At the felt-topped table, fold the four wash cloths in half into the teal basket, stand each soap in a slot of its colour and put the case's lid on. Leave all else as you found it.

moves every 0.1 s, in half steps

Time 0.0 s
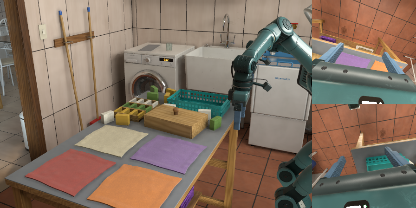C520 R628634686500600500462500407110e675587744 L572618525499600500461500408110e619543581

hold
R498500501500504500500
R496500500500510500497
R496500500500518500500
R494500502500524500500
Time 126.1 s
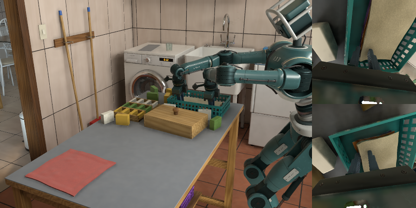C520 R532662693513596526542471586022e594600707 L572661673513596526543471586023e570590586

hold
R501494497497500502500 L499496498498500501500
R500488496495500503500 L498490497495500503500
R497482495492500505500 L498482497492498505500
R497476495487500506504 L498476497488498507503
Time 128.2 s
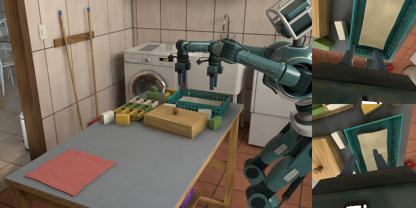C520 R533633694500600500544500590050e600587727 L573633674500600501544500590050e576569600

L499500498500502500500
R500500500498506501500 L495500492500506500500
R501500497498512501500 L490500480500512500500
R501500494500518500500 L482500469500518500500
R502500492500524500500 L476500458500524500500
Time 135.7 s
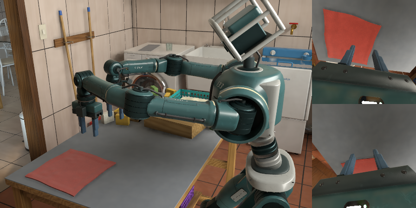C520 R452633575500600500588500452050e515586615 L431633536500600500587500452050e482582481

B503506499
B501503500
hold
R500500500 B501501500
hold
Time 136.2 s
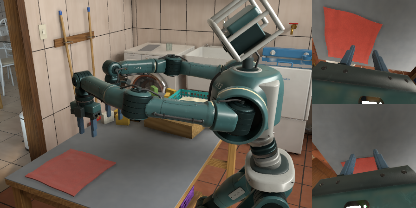C520 R451633574500600500588500452050e514586614 L429633534500600500587500451050e481582480

B501502500
L500500500 B501504500
B502505500
B503505499
B503505499
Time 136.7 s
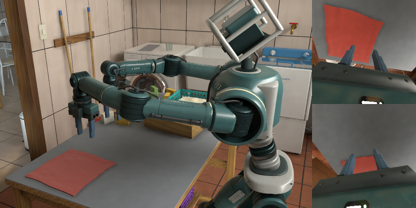C520 R449633572500600500588500452050e512586612 L428633533500600500587500451050e479582478

B503506499
B503507500
B504507500
B504508500
B504508499
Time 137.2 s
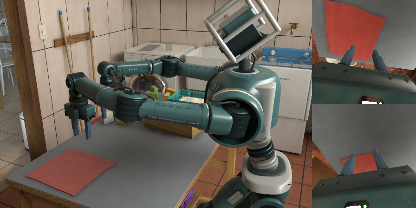C520 R446633570500600500588500452050e510586609 L425633530500600500587500451050e476582475

B504509499
B505509499
B505509499
B505509499
B504510499
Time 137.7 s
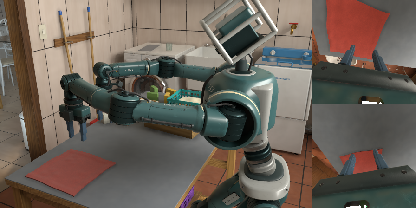C520 R442633566500600500587500451050e506586606 L421633526500600500587500451050e472582472

B504510500
B505509500
B505509499
B505509499
B504509499
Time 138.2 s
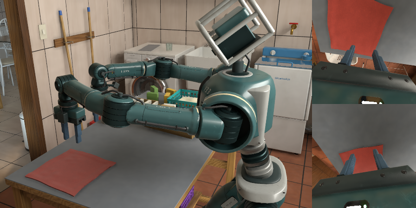C520 R439633562500600500587500451050e503586601 L417633522500600500587500451050e468582468

B504509499
B504508499
B504508500
B504507500
B503507499
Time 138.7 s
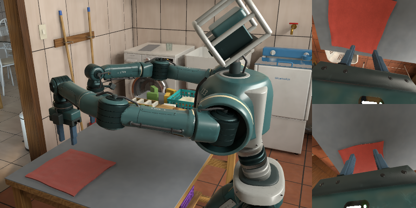C520 R436633558500600500587500451050e499586598 L414633519500600500587500450050e465582464

B503506499
B503505500
B502504500
B502504500
B502504500
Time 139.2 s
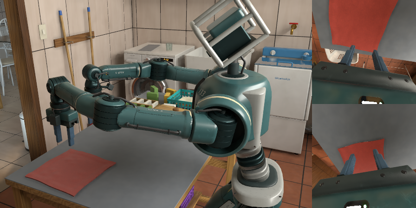C520 R434633556500600500587500451050e498586596 L412633517500600500587500450050e463582462

hold
B500501499
hold
hold
hold
hold
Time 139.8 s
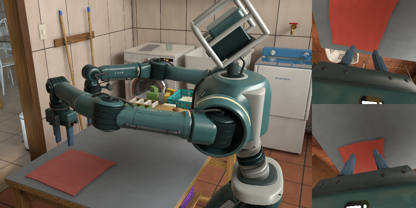C520 R433633556500600500587500451050e497586595 L411633517500600500587500450050e462582462

hold
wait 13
R495508496 L493508497
R487516491 L486516492
R481526488 L478528488
R477534486 L475536487
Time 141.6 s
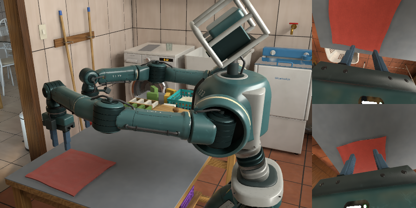C520 R431636555500600500587500451050e496587592 L409636515500600500587500450050e462584463

R474542486500502500500 L474542486
R473546484 L471546485500502500500
R476550484 L474550486
R480550487 L479550490
R485550491 L485550491
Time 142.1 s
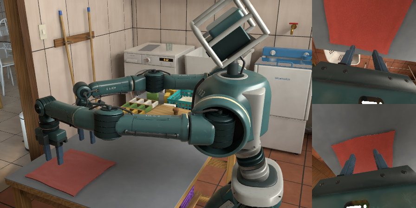C520 R424650550500600500587500450050e494594580 L401650512500600500586500449050e461591467

R489550493501502502500 L489550493
R493552497 L492552495
R497550499 L497552499
R498548501 L500548500
R500544500 L500544500
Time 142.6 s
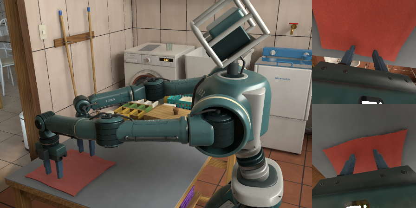C520 R423664550500600500586500449050e494601574 L400664511500600500586500449050e462598469

R499534498 L500536500
R500524500 L500524500
R500512500 L500512500
hold
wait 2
R500502500
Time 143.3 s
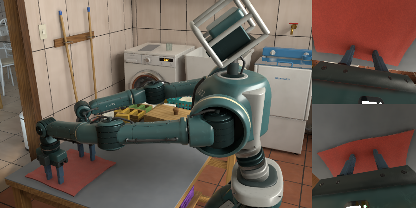C520 R423669550500600500586500449050e494604573 L400669511500600500586500449050e462602470

R500504500 L500502500
R500506500 L500504500
R500508500 L500506500
R500508500
R500508500
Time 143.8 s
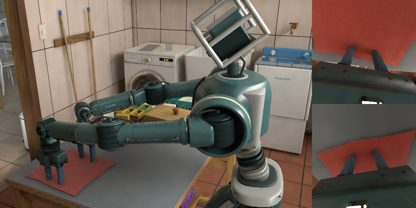C520 R423670550500600500586500449050e494605572 L400669511500600500586500449050e462602470

L500506500
L500508500
hold
R500508500
R500508500500500500492 L500508500500500500492
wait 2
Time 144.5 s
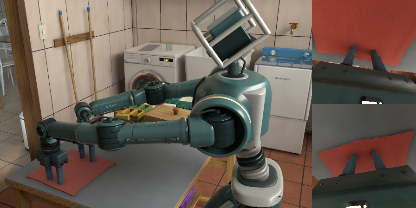C520 R423670549499600500586501449043e494605572 L400669511499600500586501449043e462602470

hold
R498508501502500499492 L498506501499500498492
L498508501
L500508500
hold
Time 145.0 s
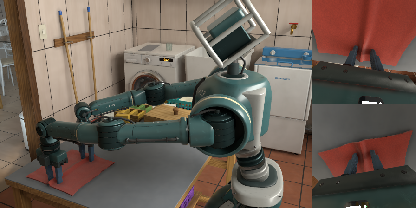C520 R423670549500600501586500449036e494605571 L400669511500600500586500449035e462602471

R498506501500500500492 L500508500500500500493
hold
R499508503
hold
R499508503499502498492 L500508500502500499492
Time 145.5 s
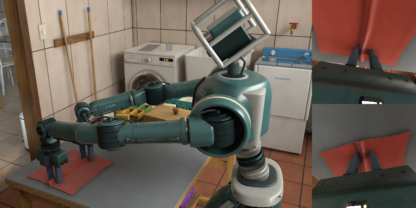C520 R423670549500600500586501450029e494605571 L400669511499600500586500449029e462602471

hold
R500508500500500500500
hold
R498508501500500500492 L499508498499500498492
hold
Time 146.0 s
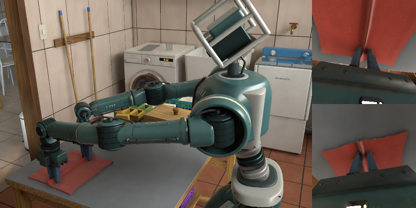C520 R423670549500600500586500449015e494605571 L400669511500600500586500449015e462602471

hold
hold
R501508502500500500492 L502508499500502500492
R501508502500500500492 L502510499500502500492
L502510499499500498500
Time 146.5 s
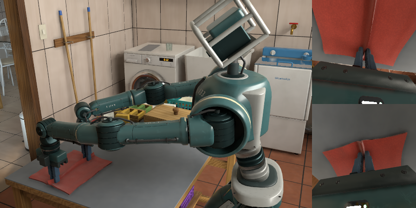C520 R423670550499600500586501449008e494605572 L400669511499600501586501449008e462602470

L502508499
hold
hold
hold
hold
hold
hold
hold
hold
hold
L502510499
hold
hold
L502508499
hold
hold
hold
hold
hold
hold
hold
hold
L502510499
hold
L502508499
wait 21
L502510499
hold
L502508499
hold
hold
R500502500 L502502499
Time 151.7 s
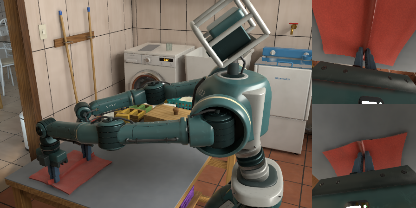C520 R423670550499600500586501449007e494605572 L400669511500600500586500449008e462602471

R500492500 L501492497
R502478499 L501480497
R503466501 L502468499
R501460502499500498500 L502460499
R500456500 L500458500
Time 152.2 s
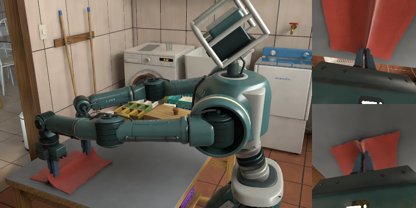C520 R423663550500600500586500449006e494601574 L400663511500600500586500449006e462599469

R502456499 L500456500
R503456501502500499500 L502456499
R503456501 L502456499
R502456499 L503458498
R502458499 L503458498
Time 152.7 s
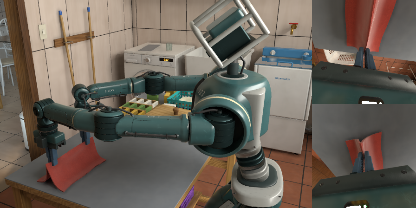C520 R423650549501600500586500449006e493595576 L401650510500600500586500449006e461592467

R503456501 L502458499
R504458500 L504458500
R507458500 L507460500
R512462500499500498500 L509462499
R513466501 L513466499
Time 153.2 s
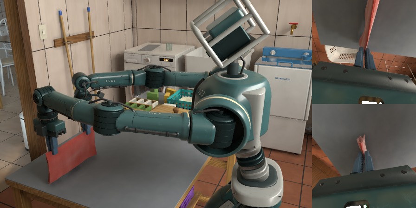C520 R425639549501600500586499449006e494589578 L402639510500600500586500449006e462587465

R512476500 L512474500
R509482499 L509482499
R506492501 L504492500
R501498502
hold
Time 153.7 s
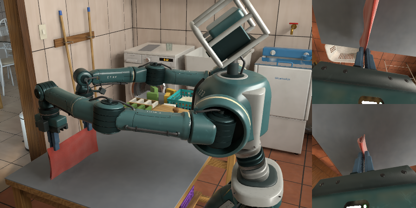C520 R427635549501600500586499449006e494587581 L404635510500600500586500449006e462584463

hold
hold
hold
hold
hold
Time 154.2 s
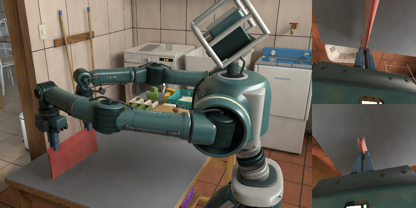C520 R427635549501600500586499449006e494587581 L404635510500600500586500449006e462584463

hold
hold
hold
hold
hold
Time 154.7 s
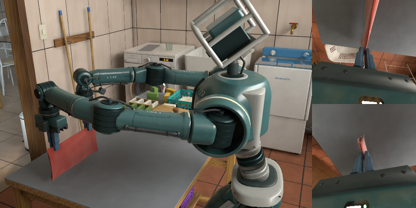C520 R427635549501600500586499449006e494587581 L404635510500600500586500449006e462584463

hold
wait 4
L500498500
R500492504501498502500 L504492502498496501500
R501486509501494502500 L509486504498492501500
R502478515501488502500 L518478505500488500500
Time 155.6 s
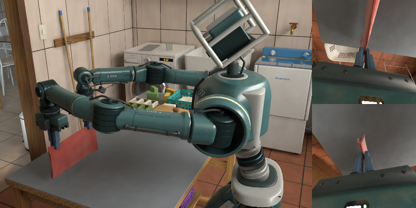C520 R427634550500600500587500451006e494586582 L405634511500600500588500452006e462583463

R502472518501484502500 L523474509500484500500
R502470525500480500500 L529472512500482500500
R502472529499478498500 L534472516500480500500
R502476529500478500500 L535474518500478500500
R503478527500478500500 L535476518500476500500
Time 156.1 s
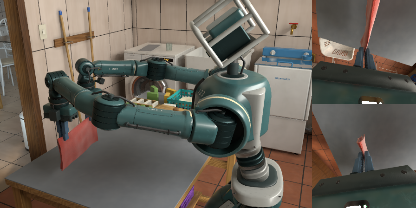C520 R427626557500600500595500468006e496582587 L413626514500600500595500468006e463579459

R503480527500478500500 L537478517499476498500
R502480525500478500500 L537482517499478498500
R502482525500478500500 L535484518500478500500
R502484525500478500500 L536484520500478500500
R502486525500478500500 L537484521500478500500
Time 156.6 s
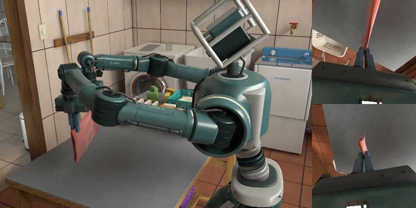C520 R428622563500600500599500487006e497580591 L422622519500600500599500487006e464576457

R501486523500476500500 L536486522500478500500
R501488523500476500500 L536488522500478500500
R501488523502478499500 L537488524500478500500
R501488521502478499500 L537488524500478500500
R502490518500478500500 L537490524501478497500e505482508
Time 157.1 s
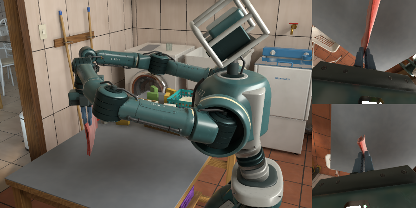C520 R428618570500600501599500511006e498578594 L433618526499600499599501511006e465573458

R503492519500478500500 L537492524501478497500e505482511
R501492521500478500500 L536492527500478500500e503488512
R500492519500478500500 L536492527500478500500
R501492516500478500500 L536492527500478500500
R502492515500478500500 L534494528500478500500
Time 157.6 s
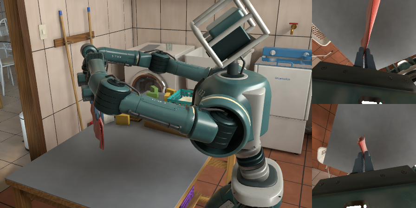C520 R429616575500600500595500531006e499577596 L443616533500600500595500532006e466569462

R503494517500478500500 L534494528500478500500
R503496517500478500500 L534494531500476500500
R502496515500478500500 L535494532500478500500
R503494512500476500500 L534496531499478498500
R503494512500478500500 L534496531502478499500
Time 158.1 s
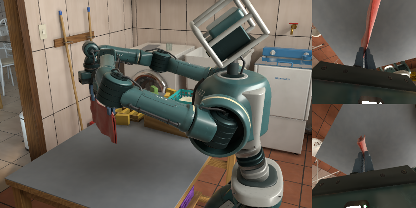C520 R430614579500600500586500551006e500577599 L453614541500600499586500551006e467566468

R505496511500478500500 L534496531502478499500
R506498513500478500500 L535496532500478500500
R506498513500478500500 L531496535500476500500
R505498511500478500500 L531498535500476500500
R505498508500478500500 L531500535500478500500
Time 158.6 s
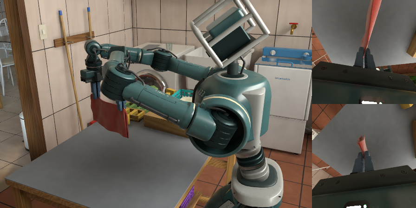C520 R431613583500600500573500568006e502577602 L462613550500600500573500569006e469564475

R506498510500476500500 L531500535500478500500
R508498509500476500500 L530498536500478500500
R508500509500478500500 L528498537500478500500
R507500507500480500500 L526500533500480500500
R507500507500482500500 L524500530500482500500
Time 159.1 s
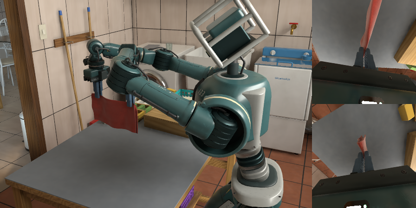C520 R433613585499600500559500581006e503577606 L469613559500600500558500581006e472562485

R506500506500486500500 L517500523502486499500
R504500502500490500500 L512500516502490499500
L507500507
L502500503
hold
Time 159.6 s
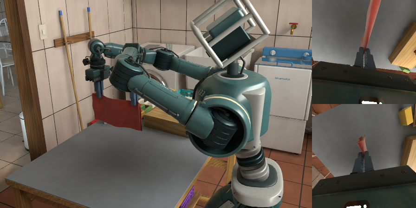C520 R434613586499600500551500586006e504577607 L473613563500600500550499586006e474561488

L500500500
hold
hold
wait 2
B499499500
B499497500
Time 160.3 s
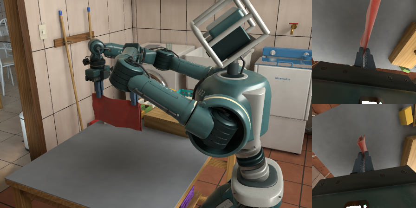C520 R434613586499600500551500586006e504577607 L473613563501600501551499586006e474561488

B498495500
R501500502 B496492501
B495490501
B494487501
B493485501
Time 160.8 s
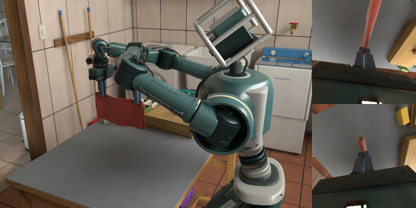C520 R438613589499600500551500586006e507577611 L476613567501600501550499586006e477561492

B491483501
B490482501
B490480502
B489477502
B488475502
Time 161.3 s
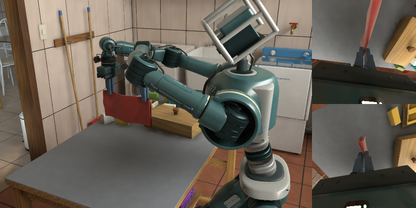C520 R444613596499600500550500586006e515577620 L483613574501600501550499587006e485561500

B487473502
B486472502
B485470502
B485469502
B484467502
